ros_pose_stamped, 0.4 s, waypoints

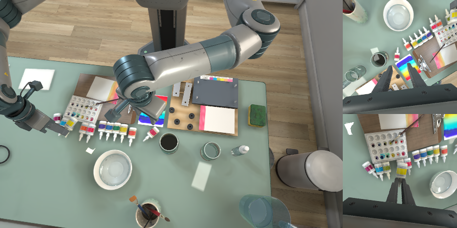R 759 -299 101, 10 14 -99, 40 90 16, 11. L 691 34 195, 1 -4 -100, -44 -90 3, 50. Base. Camera 863 145 770, -31 -5 -95, -12 99 -1
right_pose: {position: {x: 0.7587, y: -0.2986, z: 0.1012}, orientation: {x: 0.210, y: 0.974, z: 0.077, w: 0.034}}
right_gripper: {position: 0.0111}
left_pose: {position: {x: 0.6908, y: 0.0338, z: 0.1949}, orientation: {x: 0.974, y: -0.224, z: 0.011, w: 0.020}}
left_gripper: {position: 0.0500}
base: {forward: 0.0000, left: 0.0000, turn_left: 0.000}

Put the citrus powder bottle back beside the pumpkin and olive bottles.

right_pose: {position: {x: 0.7599, y: -0.3043, z: 0.0316}, orientation: {x: 0.047, y: 0.999, z: 0.002, w: -0.001}}
right_gripper: {position: 0.0037}
left_pose: {position: {x: 0.6888, y: 0.0417, z: 0.1932}, orientation: {x: 0.975, y: -0.224, z: 0.004, w: 0.003}}
